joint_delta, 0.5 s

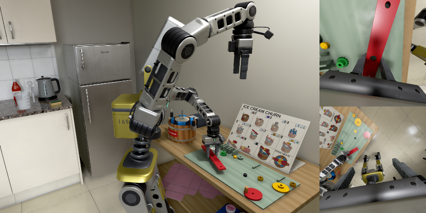R joints 158 11 -130 65 -25 106 -141, 392 -100 575, 0 0 -100, 0 -100 0, 110. L joints 66 58 -95 118 -114 74 -10, 348 227 47, 0 0 -100, -96 -29 0, 40. Torso joints 464. Base. Camera 205 -955 712, -13 95 -30, 99 12 -2

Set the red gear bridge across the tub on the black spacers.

R500500500501500499500500 L522585544573546543641490 B500500500
